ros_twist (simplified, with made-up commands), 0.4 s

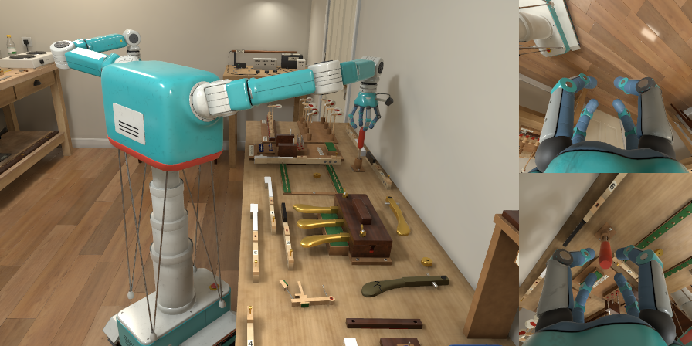R 552 -481 1025, -1 0 -100, -71 71 0, 44, tips 0 -29 123, 28 0 123, 0 28 123, -28 0 123. L 209 514 1059, 1 0 -100, -55 84 0, 37, tips 0 25 123, 25 0 123, 0 -25 123, -25 0 123. Base. Camera -742 -1177 1460, 66 63 -41, 69 -72 2

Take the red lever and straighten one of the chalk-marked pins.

right_twist: {linear: {x: -0.002, y: 0.001, z: -0.103}, angular: {x: 0.00, y: 0.00, z: 0.00}}
right_gripper: {position: 0.044}
right_thumb: {thumb_x: 0.000, thumb_y: 0.000, thumb_z: 0.000}
right_index: {index_x: 0.000, index_y: 0.000, index_z: 0.000}
right_middle: {middle_x: 0.000, middle_y: 0.000, middle_z: 0.000}
right_ring: {ring_x: 0.000, ring_y: 0.000, ring_z: 0.000}
left_twist: {linear: {x: 0.000, y: 0.000, z: 0.000}, angular: {x: 0.00, y: 0.00, z: 0.00}}
left_gripper: {position: 0.037}
left_thumb: {thumb_x: 0.000, thumb_y: 0.000, thumb_z: 0.000}
left_index: {index_x: 0.000, index_y: 0.000, index_z: 0.000}
left_middle: {middle_x: 0.000, middle_y: 0.000, middle_z: 0.000}
left_ring: {ring_x: 0.000, ring_y: 0.000, ring_z: 0.000}
cmd_vel: {linear: {x: 0.000, y: 0.000}, angular: {z: 0.000}}
